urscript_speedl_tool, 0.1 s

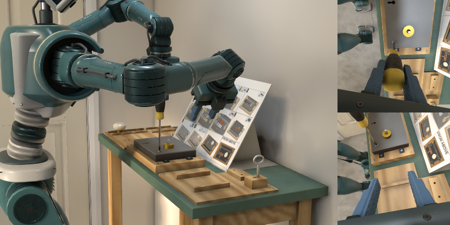R 98 286 1402, -26 74 62, 92 0 39, 48. L -25 258 1549, -1 100 0, 99 1 14, 29. Base. Camera 477, 0 20 98, 100 0 0

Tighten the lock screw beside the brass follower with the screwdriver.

speedl(in_tool([0.000, 0.000, 0.000, 0.00, 0.00, 0.00]), a=5) # right
rq_move(145) # right
speedl(in_tool([-0.001, -0.002, 0.010, 0.00, -0.03, 1.69]), a=5) # left
rq_move(252) # left
set_base([0.000, 0.000, 0.00])
